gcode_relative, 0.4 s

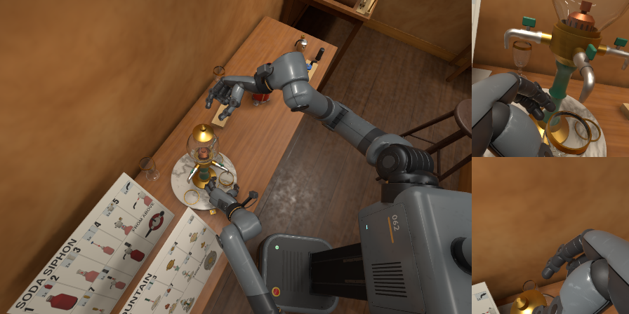R 572 -334 444, 46 61 -64, 67 -72 -19, 21, tips 16 21 124, 26 72 125, 6 44 74, -13 40 66. L 520 -231 136, -11 -74 -67, -99 13 2, 66, tips 17 -5 124, 27 -88 125, 6 -88 124, -13 -40 65. Base. Camera 537 84 1012, -5 -44 -90, -99 -10 10

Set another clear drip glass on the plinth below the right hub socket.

T1 G91 G1 X0.0 Y0.0 Z0.0 A0.0 B0.0 C0.0 S20.9
T2 G91 G1 X5.4 Y35.3 Z32.8 A0.0 B0.0 C0.0 S66.4
T2 M100 (ring) 0.2 0.0 1.2
